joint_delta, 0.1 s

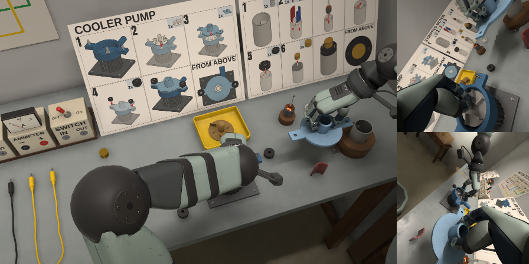R joints 140 32 33 88 14 -55 -91, 520 -163 163, -1 -1 -100, 10 100 -1, 26, tips 13 18 105, 18 56 105, 3 57 106, -10 51 102. L joints 137 17 53 117 46 9 -9, 496 44 107, 6 1 -100, -96 27 -5, 3, tips 12 -29 104, 17 -40 103, 2 -50 106, -10 -42 102. Torso joints 631. Base. Camera 83 206 863, 55 -10 -83, -19 -98 0

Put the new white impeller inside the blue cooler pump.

R500500500500500500500485t502521495i499489496m501491496r500501500 L492498495502496511500497t498492498i500501499m501510495r500500500 B500500500
